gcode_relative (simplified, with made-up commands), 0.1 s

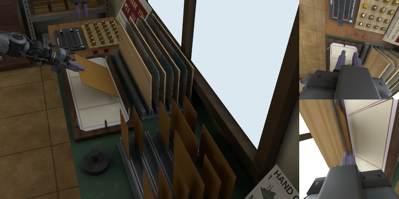R 424 -189 149, 81 0 -59, -59 0 -81, 1. L 496 125 247, 1 0 -100, 100 1 1, 24. Base. Camera 321 -1486 1021, 24 73 -64, 95 -31 0

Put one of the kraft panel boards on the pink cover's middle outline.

T1 G91 G1 X-0.1 Y0.2 Z-6.7 A-0.1 B-0.2 C0.1 S0.0
